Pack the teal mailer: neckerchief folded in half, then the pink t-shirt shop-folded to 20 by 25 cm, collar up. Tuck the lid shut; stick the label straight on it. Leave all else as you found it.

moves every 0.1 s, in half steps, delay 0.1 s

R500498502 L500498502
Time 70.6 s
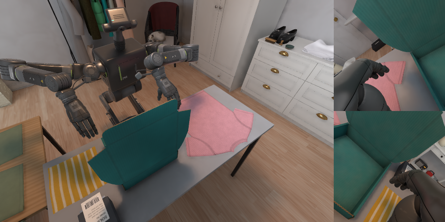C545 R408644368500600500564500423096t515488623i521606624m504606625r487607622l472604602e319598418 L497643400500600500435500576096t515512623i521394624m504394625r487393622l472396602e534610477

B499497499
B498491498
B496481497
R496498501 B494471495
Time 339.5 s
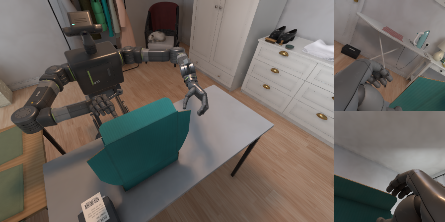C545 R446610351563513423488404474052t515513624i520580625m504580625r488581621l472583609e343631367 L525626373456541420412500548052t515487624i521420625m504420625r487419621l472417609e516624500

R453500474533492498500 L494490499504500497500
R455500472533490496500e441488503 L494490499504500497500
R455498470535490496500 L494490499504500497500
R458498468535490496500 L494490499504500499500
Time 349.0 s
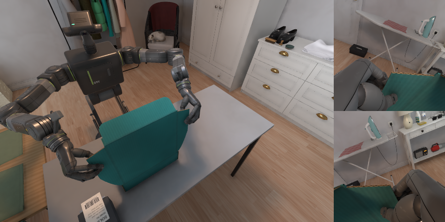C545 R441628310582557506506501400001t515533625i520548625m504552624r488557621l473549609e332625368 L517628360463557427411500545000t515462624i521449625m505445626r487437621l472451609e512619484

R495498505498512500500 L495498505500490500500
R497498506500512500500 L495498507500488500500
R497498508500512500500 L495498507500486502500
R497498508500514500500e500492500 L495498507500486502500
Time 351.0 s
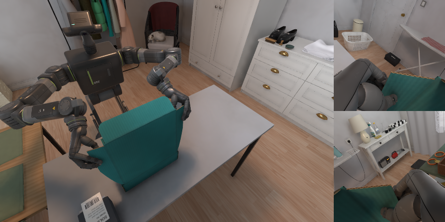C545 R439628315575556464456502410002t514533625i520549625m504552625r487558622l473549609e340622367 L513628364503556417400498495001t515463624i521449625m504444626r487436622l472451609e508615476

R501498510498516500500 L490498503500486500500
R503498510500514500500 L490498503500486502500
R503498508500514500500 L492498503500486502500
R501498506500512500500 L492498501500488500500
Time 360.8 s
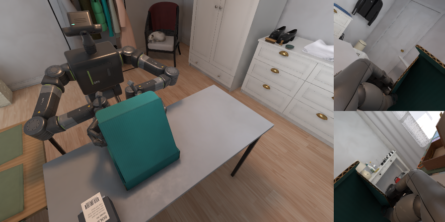C545 R434641345572512432433490427002t515536624i522554627m504552624r487556621l473549609e345652371 L488641382529513405405513473004t516462624i521441628m504445625r487437621l472451609e505648473

R500512512t500503499i498492497e497516506 L489510505499504496500e498516504
R500512512498496500500e497516506 L489512505498504498500e498516504
R498512512498496500500e495516505 L489512505498504498500e498516504
R501512510496498499500e497516506 L489510505498504498500e496516503
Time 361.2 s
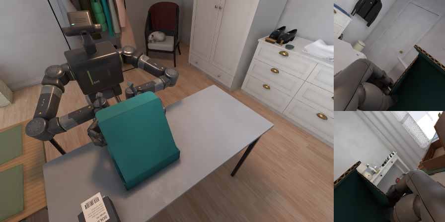C545 R433643347573510432433490427002t515535624i521554627m504551624r487556621l473549609e345655372 L487643383528511405405514473005t515463624i521441628m504445625r487437621l472451609e504651474

R501514510496498499500e497516506 L490510503499502496500
R501514510498498498500e497516506 L490512503498502498500
R499514510498498498500e495516505 L490512503498504498500
R499514510498498500500e497516506 L489512505498504498500e497518506
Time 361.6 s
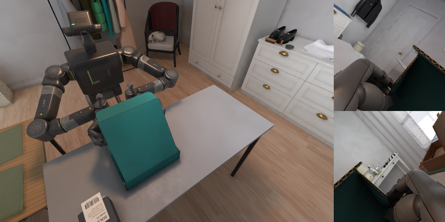C545 R432644348573507432433489427002t515535624i521553626m504551624r487556621l473549609e344658373 L486645385529508405405515472005t515463624i521440628m504445625r487437621l472451609e504653475

R499514510498498500500e497518508 L489512505498504498500t501495499m500502499e495524507
R501514510498498500500e497518508 L490512503498502498500e493524505
R501512510e497520510 L490510503e493520505
R501512510498498500500e497520510 L490510503498504498500e495520505
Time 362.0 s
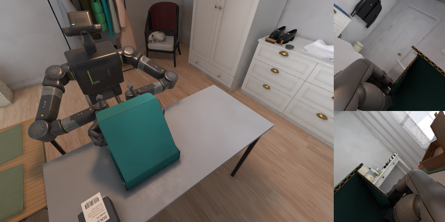C545 R431647350573505432432488427002t515535624i521553626m504551624r487556621l473549609e343661374 L485647386529506405405516472004t515463625i521440628m504446625r487437621l472451609e503657476

R499514510e495522509 L489510505498504498500e495520507
R499514510498498500500e495518509 L489512505e495518507
R499514508e495516507 L490510503e495516505
R501512508e495514507 L490510503500504498500e495514505
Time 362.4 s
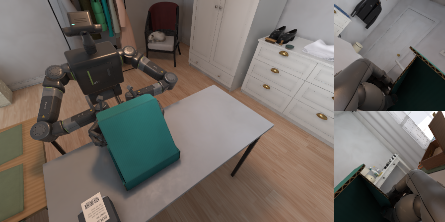C545 R430649351573503431432488427002t515535624i521553626m504551624r487556621l473549609e342664376 L484649387529504404405516472005t515463625i521440628m504446625r487437621l472451609e502661477

R499514510500498500500e495514507 L490512503e495514505
R499514510498498500500e495514507 L489510505e495512505
R499514510e495514507 L490510503500502498500e495514505
R501512508e495514507 L492510503e495514505
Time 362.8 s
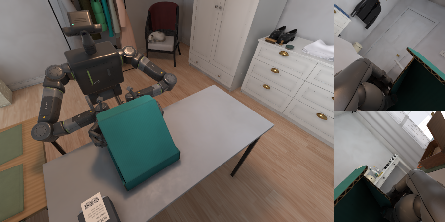C545 R429651352573502431432488428002t515535624i521553626m504551624r487556621l473549609e341667377 L483651388529503404405516472005t515463625i521440628m504446625r487437621l472451609e501664479

R501512508500498500500e495514507 L492512503e495514505
R499514508e495514507 L491512505500504498500e497514508
R499514510498498500500e495516507 L491512505e495514507
R501514508e495516509 L492510503m500500501e495514507
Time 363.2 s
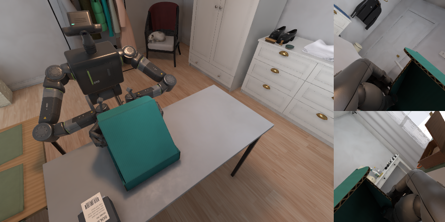C545 R428653353573501432432488427001t515535624i521552626m504551624r487556621l473549609e340670378 L483654389529502404406517472005t515463625i521440628m504446625r487437621l472451609e500666480

R501512508e497516510 L492510503498502500500e493514505
R499514508e495516509 L492510503e493516507
R499514508498498500500e495518511 L492512503t502494498m500502499e493518507
R501512506e495518511 L492510501500502498500e493518509
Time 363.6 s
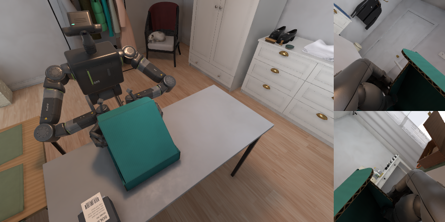C545 R428655354573500432432487428001t515535624i520552626m504551624r487556621l473549609e339673380 L482656390529501404406517472005t514463625i521440628m504446626r487437621l472451609e499669482

R501510506
L494502499
hold
R504502502
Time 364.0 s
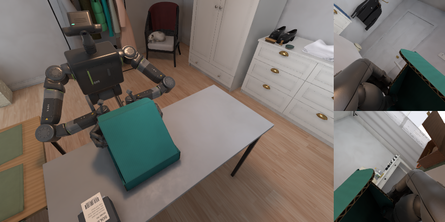C545 R428656355573499432432487428001t515535624i520552626m504551624r487556621l473549609e339674381 L482657391529500404406517471004t515462624i521440628m504447625r487437621l472451609e498671482

hold
R504504502502498502500 L494500499502504500500
R503506504e499512508 L494502499504504501500e495510505
R501508506505498505500e498518512 L494504501506504503500e491518507
R501510506505498505500e500520514 L492508501508502503500
R501512506507498507500e498518514 L492508501508502503500e489516507
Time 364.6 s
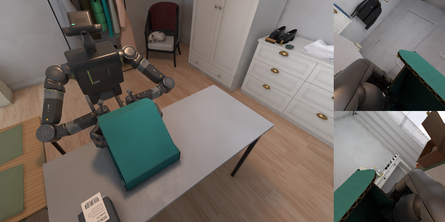C545 R427657355573501432432488427001t515535624i520552626m504551624r487556621l473549609e338677383 L482658391529502404405517472004t515463624i521440628m504447625r487437621l472451609e497673483

R501512506507498507500e500516514 L492508501508502503500e489518509
R501512508507498505500e500516512 L492510501507504505500t502495499m500499500e489518509
R501512508505498505500e500516512 L492510501507504505500e491516507
R501512508505498505500e500516514 L492510501508502503500m500501499e491516507
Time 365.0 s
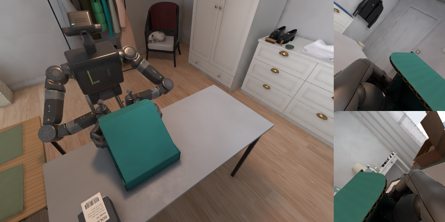C545 R427659356573506432433489427001t515535624i520552626m504551624r487556621l473549609e338680386 L481660392529507404405515473004t515463624i521440628m504447625r487437621l472451609e495677485

R501512506507498505500e500518514 L492508503508502503500e489516507
R501512506507498505500e502518514 L492508503508502503500e489516507
R501510506505500505500e502518514 L492508501506504503500e489518507
R501508506503500504500e502516514 L494508499506504503500e489516507
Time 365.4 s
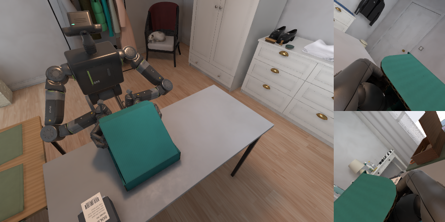C545 R426661356573511432433490426001t515535624i520552626m504551624r487556621l473549609e338683388 L481662393529512405405514473003t516462624i521440628m504447624r487437621l472451609e493680486

R501506504503498504500e501510510 L494506499
L494502499
hold
hold
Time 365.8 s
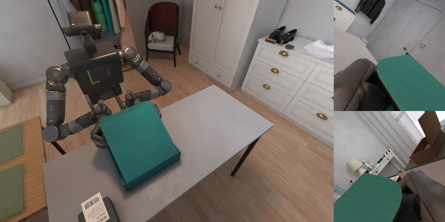C545 R426662357573512433433490426001t515535624i520552626m504551624r487556621l473549609e338684390 L480663393528513405404513474002t517462624i521441627m504448624r487437621l472451609e492681487

R500500502 Lt500498499i500507498e494508501
Re499510510 Lt500499500i500500501
R498500500 L496500501t500501500i500499500m500499500r500499500l500499500e487516506
R498500500e498516518 Lt500502500i499499500m500498500r500498500l500498500e485516508
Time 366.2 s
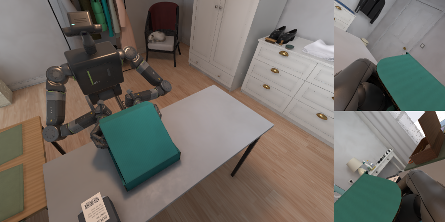C545 R426662356573512433433490426001t515535624i520552626m504551624r487556621l473549609e337685391 L480663393528514405404513474004t517462624i521438628m504447624r487437621l472451609e491683488

R496500499e496516516 L498500504t500503500i500499499m500497500r500497500l500497500
Re498514516 Lt500504500i500499499m500497500r500496500l500496500e487512506
R500500502 Lt499509500i500493498m500491500r500492500l500490500
Lt499513500i499490497m500485500r500487500l500482500
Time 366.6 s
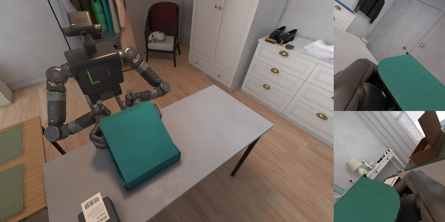C545 R425662356573513433434490426001t515535624i520551626m504551624r487556621l473549609e337688393 L480663393527514405404513475014t516467624i521433627m504441625r487432621l472446609e489685489

Lt499517500i499486496m500482499r500486500l500477500
Lt499514500i500486496m501478499r500487500l500482500
Lt499508500i500490497m501482499r500493500l501488500
Lt500503500i500499501m500492500r500499500
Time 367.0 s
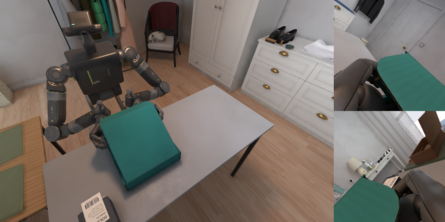C545 R425662356573513433434490426001t515535624i520551626m504551624r487556621l473549609e337688393 L480663393527514405404514475051t515483624i521417623m505416624r487416622l472422609e489685489

R500500502 Li500504503m500504501r500503500
Li500506503m499508502r500504500
Lr500504500
L497498508m500503500r500503500
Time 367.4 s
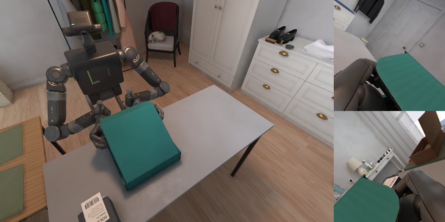C545 R425662356573513433434490426001t515535624i520551626m504551624r487556621l473549609e337688393 L480663393527514405404514475048t515484624i521421626m504421626r487420622l473420609e489685489

L496498518500498500500e491512511
L492498533i501501500e483522522
L486498547498498502500e477530535
L491498553e478530546
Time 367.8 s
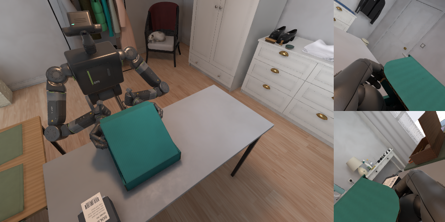C545 R425663356573513433434490426001t515535624i520550626m504551624r487556621l473549609e337688393 L478663399528514405404513474047t515484624i521422626m504422625r487421622l473420609e486689493

L505498553e489520553
L528498548e513500560
L551498543e534480565
Rt499505499 L560496536501502496500e544466566
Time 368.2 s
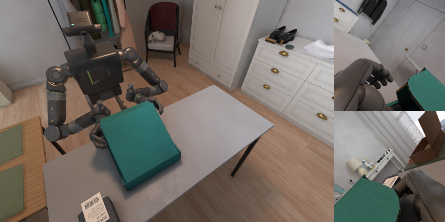C545 R425662356573513433434490426001t515535624i520550626m504551624r487556621l473549609e337688393 L483663408528513405404513474047t515484624i521422626m504422625r487421622l473420609e488690505

L553492525505508493500
L538486515507514489500
L529482508510514487500
L520482505509514489500
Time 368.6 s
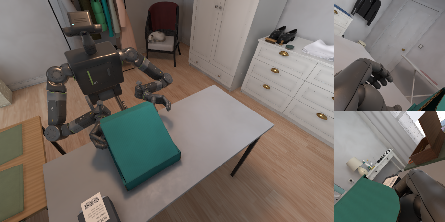C545 R425662356573513433434490426001t515535624i520551626m504551624r487556621l473549609e337688393 L492661412522516404404520482047t515484624i521422626m504422625r487421622l473420609e496681516

L512482500507510493500
L506488499505506495500
hold
hold
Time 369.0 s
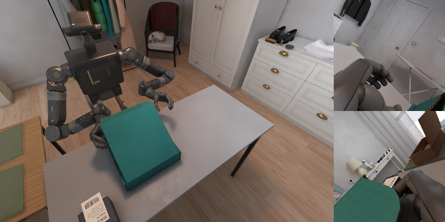C545 R425662356573513433434490426001t515535624i520550626m504551624r487556621l473549609e337688393 L494659411517519403404525488047t515484624i521422626m504422625r487421622l473420609e499677519

hold
L502494500500504498500t500495500i500506500m500505500r500505500l500503500
L504490501502506496500
L508484501505508493500i500506500r500505500l500503500
L508484501507510493500t500496500i500506500m500504500r500505500l500503500
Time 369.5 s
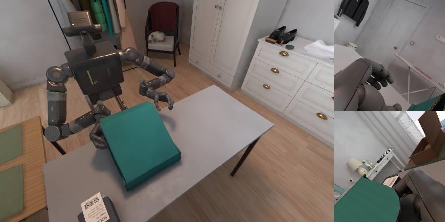C545 R425662356573513433434490426001t515535624i520550626m504551624r487556621l473549609e337688393 L494658411515520403404526490038t515480624i521428626m504426625r487426622l473422609e501674521

L508482499507512491500t500496500i500506500m500504500r500505500l500503500
L508482499507512491500t500496500i500506500m500504500r500505500l500504500
L510478497507514489500t500496500i500506500m500504500r500505500l500504500
L510476497509516489500t500496500i500506500m500504501r500505500l500504500
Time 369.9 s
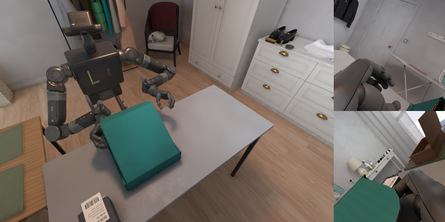C545 R425662356573513433434490426001t515535624i520550626m504551624r487556621l473549609e337688393 L496655411509524403405533499028t515476624i521435626m504431625r487432622l473426609e505668525

L510476497510516487500t500496500i500507500m500504501r500505500l500504500e521446525
L510476497510516487500t499495500i500507500m500505500r500505500l500505500
L511476495512518485500t499495500i500507500m500506500r500505500l500505500
L509476493512520485500t500495500i500507500m500506500r500505500l500505500
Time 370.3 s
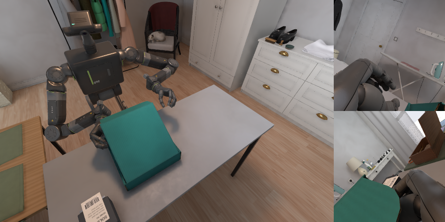C545 R426662356573513433434490426001t515535624i520550626m504551624r487556621l473549609e337688393 L498651410500530405409540512016t515471625i521443626m504436626r487438622l473432610e508657529

L509474491512522483500t500495500i500506499m500506500r500505500l500506500
L507474489514522484500t500495500m500506500r500505500l500506500
L506472487514522484500t500495500m500506499r500505500l500506500
L502470484514522482500t500495500m500506500r500505500l500506500
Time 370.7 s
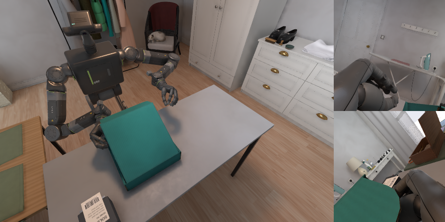C545 R426662356573513433434490426001t515535624i520551626m504551624r487556621l473549609e337688393 L500647408490540409417548530003t515465625i521450625m504444626r487444622l472439610e510649532

L500470482514524482500t500495500m500505500r500504500l500506500
L499468480517524480500t500495500r500503500l500506500
L499468480517524480500t500497499i499501500m500501499
L495470477515526480500t501493498i499504499m500502499
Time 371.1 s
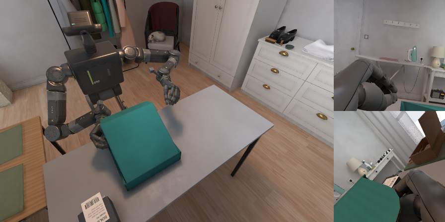C545 R426662356573513433434490426001t515535624i520551626m504551624r487556621l473549609e337688393 L500642404482551416430553547000t515460625i522449625m504449626r487449622l472446610e512642531

L493470473515526480500t501489496i499507498m500503499
L490472470517526480500t501492497i500505498m500502499
L488474470517526478500t501496499i500503499m500501500
L488476470517528478500
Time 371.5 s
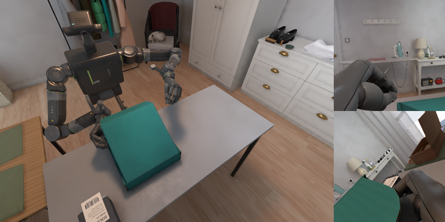C545 R426662356573513433434490426001t515535624i520551626m504551624r487556621l473549609e337688393 L499637399475563426448556565000t515458624i521449626m504451625r487449622l472448610e515635525

L488480468517528478500
L488482468519528478500
L486488468519528478500
L482492467517528478500t500497499
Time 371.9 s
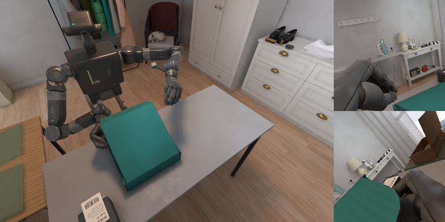C545 R426662356573513433434490426001t515535624i520551626m504551624r487556621l473549609e337688393 L497634393472575439470553579000t515459624i521449626m504450625r487449622l472448610e516628515

L480496467517528478500
L478498465517528478500e500480439
L477500463517526480500t501496499
L473502460517526480500
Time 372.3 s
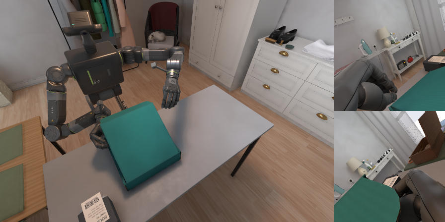C545 R426662356573513433434490426001t515535624i520551626m504551624r487556621l473549609e337688393 L493634387474585454493546589000t515459624i521449626m504450625r487449622l472448610e516625503

L471504460515526480500
L471506460515524480500
L471508460515524480500
L469508460515524480500
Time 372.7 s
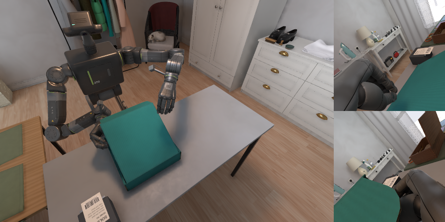C545 R426662356573513433434490426001t515535624i520551626m504551624r487556621l473549609e337688393 L488636379479592468515535592000t515459625i521449626m504450625r487449622l472448610e513622488

L471510462514522482500
L471510462512520483500
L473512462512520483500
L474512464512520483500
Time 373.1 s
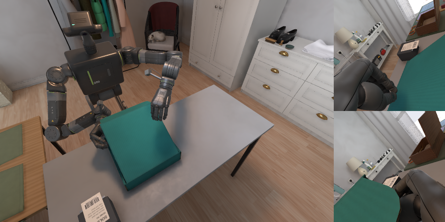C545 R426662356573513433434490426001t515535624i520551626m504551624r487556621l473549609e337688393 L483638372486597480533523592000t515459625i521449626m504450625r487449622l472448610e508620474

L476512467510516487500
L478514469507512489500e470488452
L480522469e475496461
L481528471e481506471
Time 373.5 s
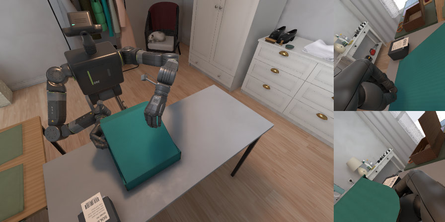C545 R426662356573513433434490426001t515535624i520551626m504551624r487556621l473549609e337688393 L479642365493599488544514589000t515459625i521449626m504450625r487449622l472448610e502618464

L483536474500500500500
L485538474
L487536476
L486532480
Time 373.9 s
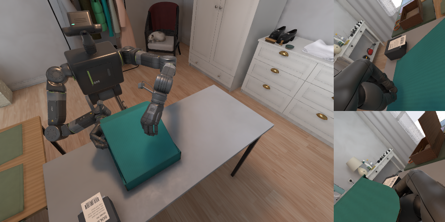C545 R425662356573513433434490426001t515535624i520551626m504551624r487556621l473549609e337688393 L476649359494599488544513589000t515459625i521449626m504450625r487449622l472448610e499621460

L491520489
hold
hold
hold
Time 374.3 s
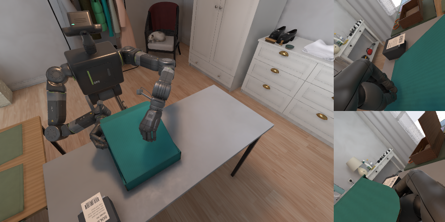C545 R425662356573513433434490426001t515535624i520551626m504551624r487556621l473549609e337688393 L474653357494599488544513589000t515459625i521449626m504450625r487449622l472448610e498623459

L497508496
L493516491
L493514493
hold
Ri500495497 L498498502
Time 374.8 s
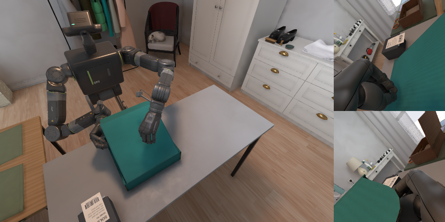C545 R425662356573513433434490426001t515535624i520550626m504551624r487556621l473549609e337688393 L474655355494599488544513589000t515459625i521449626m504450625r487449622l472448610e497624457

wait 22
L500498502
L499500504
L498504504
L497506506
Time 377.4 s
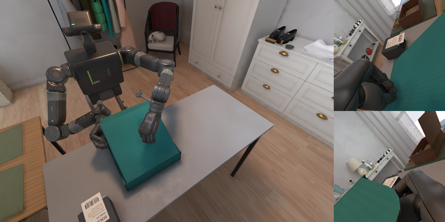C545 R425662356573513433433490426001t515535624i521550625m504551624r487556621l473549609e337688393 L473656356494599488544514589000t515459625i521449626m504450625r487449622l472448610e497624458

L497508508
L497508510
L495508509t500497498i500502499
L495508507498502500500
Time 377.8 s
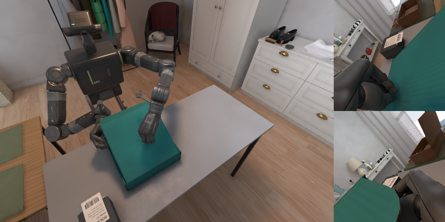C545 R425662356573513433433490426001t515535624i521550625m504551624r487556621l473549609e337688393 L473658357494599488544514589000t515459624i521449626m504450625r487449622l472448610e498625459

L495508505
L497506506t501495499i499503499
hold
Rt501505499i500496498
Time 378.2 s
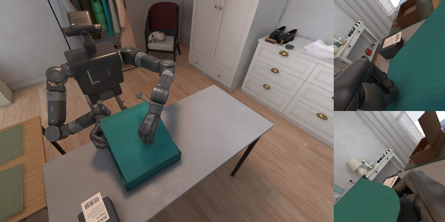C545 R425662356573513433433490426001t515535624i521550625m504551624r487556621l473549609e337688394 L472659358494599487545514588000t514458624i521449626m504450625r487449622l472448610e499626460

R500498502500500500500 L500498502t501493498i499505498m500501499
Lt502489496i499507497m500503498
hold
Lt502490496
Li500506498
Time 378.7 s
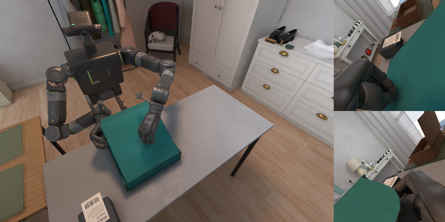C545 R425663356573513432433490426001t515534624i521550625m504551624r487556621l473549609e337688394 L472659358494599487545514588000t514457623i521449626m504450625r487449622l472448610e499626460

Lt501491496
Rt500504499i500497499 Lt501497499i500503499m500501500
Rt500501500i500499500 Lt500499499i500502499
Rt500499500i500501500m500501500r500501500l500501500
Rt500498500i500501500m500502500r500502500l500502500 Lm500501499
Rt500498500i500502500m500503500r500503500l500503500
Rt500497500i500503501m500503500r500503500l500503500
Rt500494500i500512502m500508501r500506500l500506500
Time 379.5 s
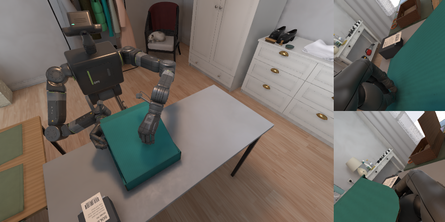C545 R425663356573513433433490426006t515532625i521551626m504554624r487558621l473552609e337688394 L472659358494599487545514588000t514458623i522449625m504451625r487449622l472448610e499626460

Rt500488500i500521500m500513501r500511500l499519500
Rt500485500i500522499m500517501r500515501l499522500
Rt500486499i500519498m500517500r500516501l500520500
Rt500492499i500511498r500510500l500512500
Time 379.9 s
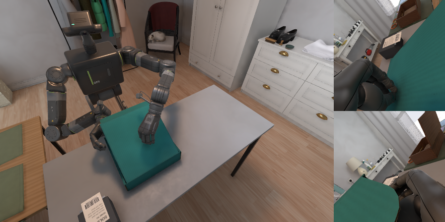C545 R426663356573513433434490426040t515517624i521574626m504571625r487574622l472574610e337688394 L472659358494599487545514588000t514458623i522449625m504451625r487449622l472448610e499626460

Rt500498500i500504499l500507500 Lt501497500
Rt500501500m500502500
Li499503499
Lt501497499
hold
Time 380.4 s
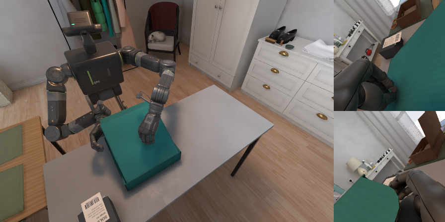C545 R425663356573513433433490426047t515515624i521578625m504577625r487579621l472580610e337688394 L472659358494599487545514588000t514458624i522449626m504450625r487449622l472448610e499626460

Li500503499
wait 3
R495498511
R487498525e495516520
R477500537e490530535
R469502540e484536546 L498498502
